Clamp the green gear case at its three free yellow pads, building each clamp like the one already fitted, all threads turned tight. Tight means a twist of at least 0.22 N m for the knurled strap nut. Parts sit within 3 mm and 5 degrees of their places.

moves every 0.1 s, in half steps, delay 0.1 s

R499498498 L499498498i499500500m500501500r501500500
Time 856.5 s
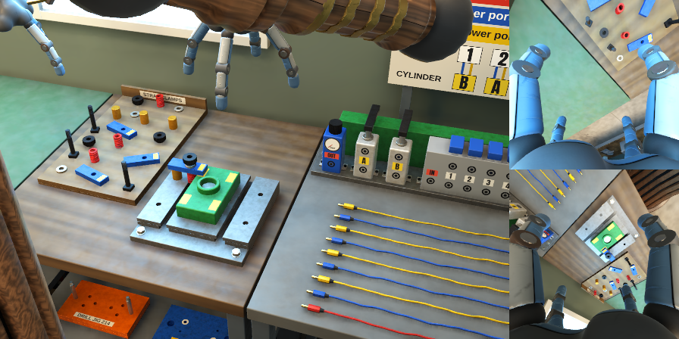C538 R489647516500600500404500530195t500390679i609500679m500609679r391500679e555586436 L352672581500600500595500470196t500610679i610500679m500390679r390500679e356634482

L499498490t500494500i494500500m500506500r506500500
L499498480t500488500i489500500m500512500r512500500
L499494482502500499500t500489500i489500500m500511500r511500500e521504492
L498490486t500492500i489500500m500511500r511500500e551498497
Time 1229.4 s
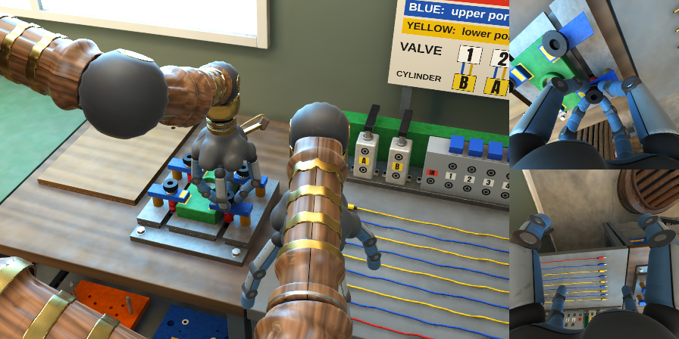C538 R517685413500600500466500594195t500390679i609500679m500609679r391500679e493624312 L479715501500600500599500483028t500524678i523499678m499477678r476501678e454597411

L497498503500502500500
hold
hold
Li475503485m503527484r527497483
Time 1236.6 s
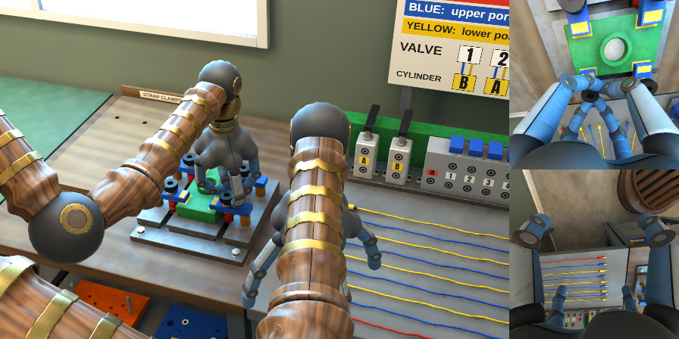C538 R518685413500600500466500594195t500390679i609500679m500609679r391500679e493624312 L480715503501600500470500595023t500520676i513521671m493478677r484495675e423655414

Lt500500499i500499499m503497500r500501500
Lt500499498i500498498m503498499r501501498
Lt500500498i501498499m501497499r501500497
Lt500509499i511494503m503490500r491502499
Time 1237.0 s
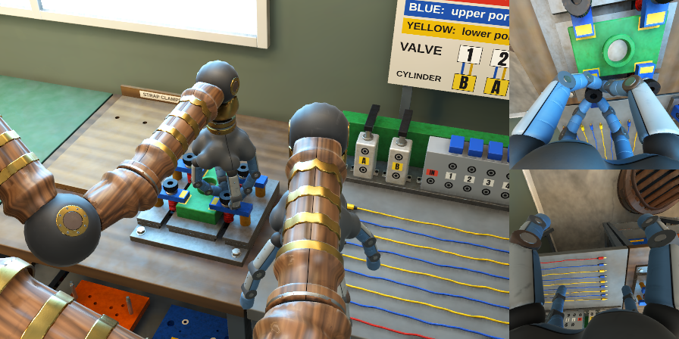C538 R517685413500600500466500594195t500390679i609500679m500609679r391500679e493624312 L479714502501600500470500595031t500525677i516522671m495475677r477496677e422655414

Lt500518501i520488506m504485501r481503501
Lt500523502i526490507m503482502r472504502
Lt500520502i525489505m502481501r477502502
Lt500517501i523490502m501481500r482501501
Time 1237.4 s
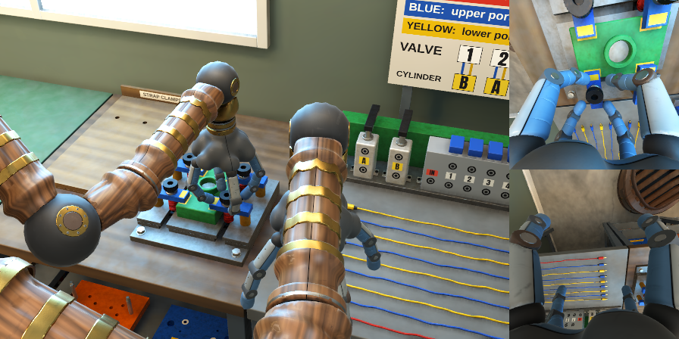C538 R517685413500600500466500594195t500390679i609500679m500609679r391500679e493624312 L479715501501600500470500595068t500546678i538510677m499458679r455500678e422655414

Lt500516501i521492501m501481500r485500501
Lt500516500i520496500m500481500r484500500
Lm500487500r487500500
Lt500506500i508499500
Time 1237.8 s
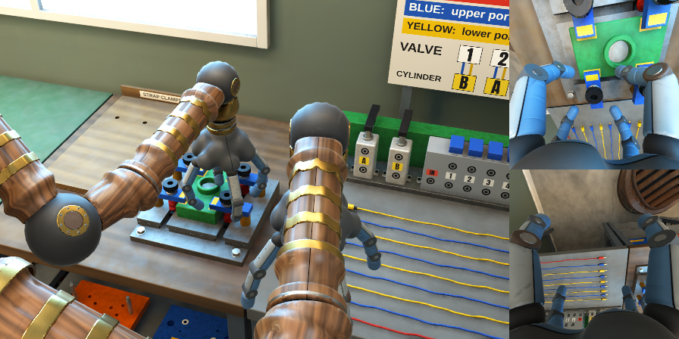C538 R517685413500600500466500594195t500390679i609500679m500609679r391500679e493624312 L479715501500600500469500595112t500566679i564501679m500435679r435500679e423655414

hold
hold
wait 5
L496492501
L496480501
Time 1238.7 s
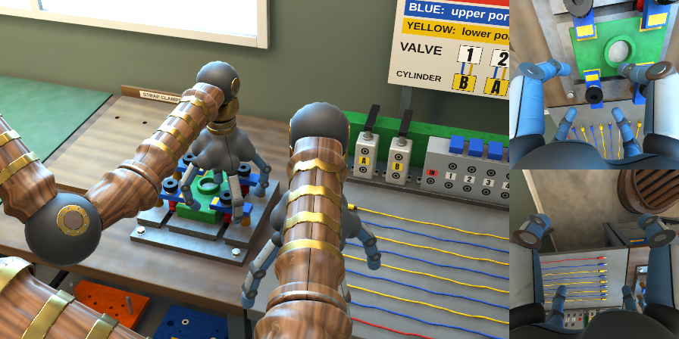C538 R517685413500600500466500594195t500390679i609500679m500609679r391500679e493624312 L479715501500600500469500595120t500570679i569500679m500431679r430500678e423655414

L499462502500494500500
L499440502500484500500e534462489
L498432501500470500500e553428473
L498438499500458500500e551424474
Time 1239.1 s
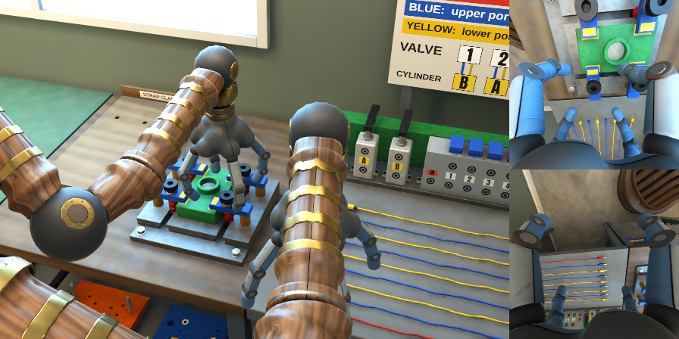C538 R517685413500600500466500594195t500390679i609500679m500609679r391500679e493624312 L479705502501600500461500592120t500570679i569500679m500431679r430500678e426651413

L497444497501448502500e541438483
L494446493501442502500e531446484
L492448486500440500500e523446477
L487456474500438500500e510450466
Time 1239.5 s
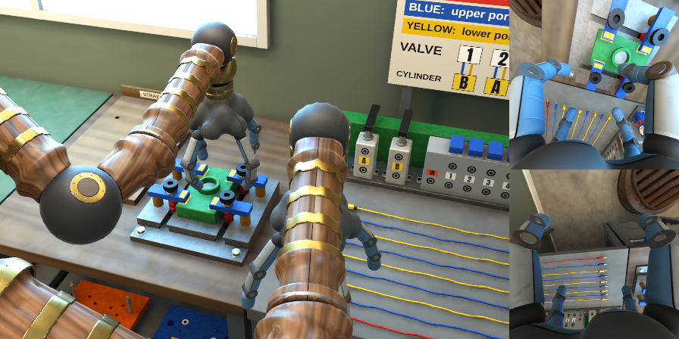C538 R517685413500600500466500594195t500390679i609500679m500609679r391500679e493624312 L478692500500600500428500569120t500570679i569500679m500431679r430500678e434637407

L481466461498438501500e500456461
L481478453498444501500e489464457
L482488455501454502500e483472459
L485496467501470502500
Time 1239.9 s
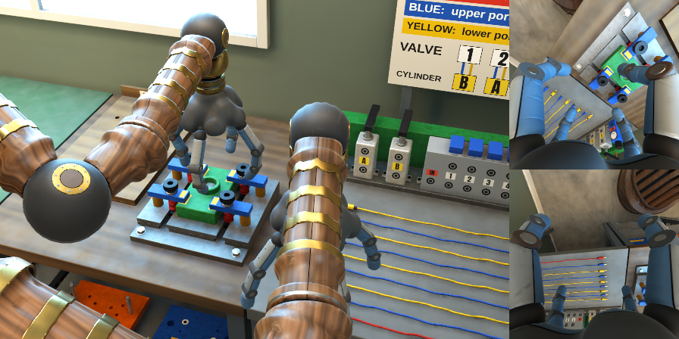C538 R517685413500600500466500594195t500390679i609500679m500609679r391500679e493624313 L475686491501600500405501531120t500570679i569500679m500431679r430500678e434627398

L489500480498484501500
L494498493
hold
hold
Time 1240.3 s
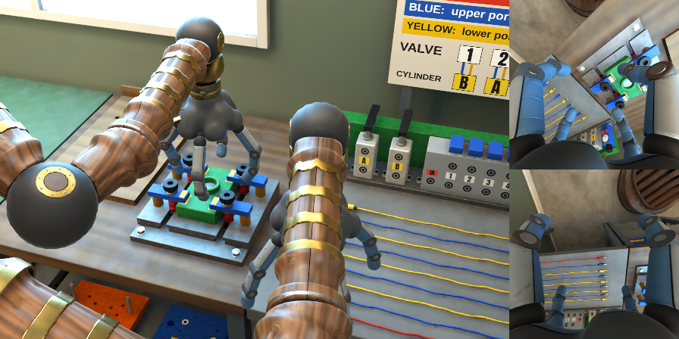C538 R517685413500600500466500594195t500390679i609500679m500609679r391500679e493624313 L474686487501600500402501521120t500570679i569500679m500431679r430500678e431625393

hold
hold
hold
hold
hold
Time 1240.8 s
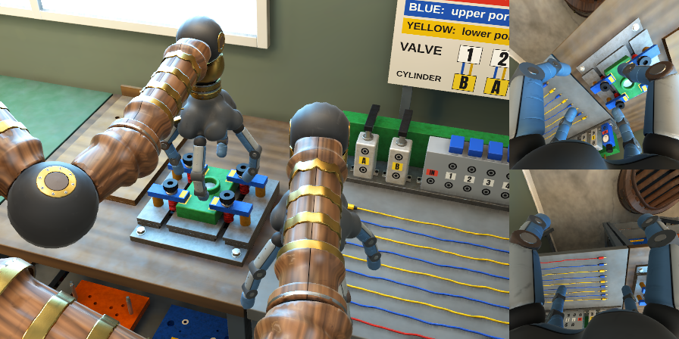C538 R517685413500600500466500594195t500390679i609500679m500609679r391500679e493624313 L474686487500600500402500521120t500570679i569500679m500431679r430500678e431625393

hold
hold
hold
hold
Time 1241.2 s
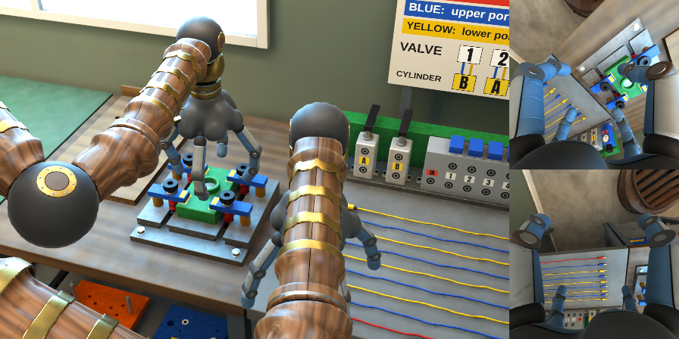C538 R517685413500600500466500594195t500390679i609500679m500609679r391500679e493624313 L474686487500600500402500521120t500570679i569500679m500431679r430500678e431625393

hold
hold
hold
hold
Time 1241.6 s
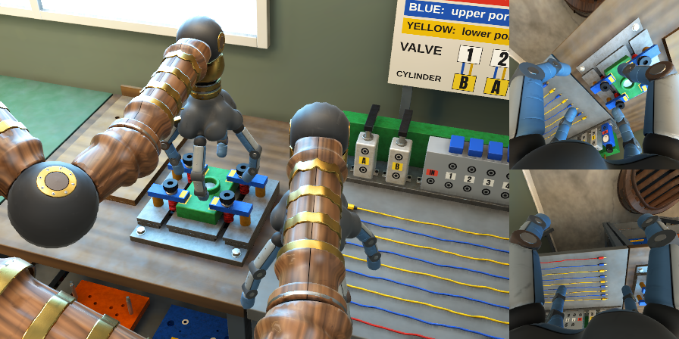C538 R517685413500600500466500594195t500390679i609500679m500609679r391500679e493624313 L474686487500600500402500521120t500570679i569500679m500431679r430500678e431625393

done
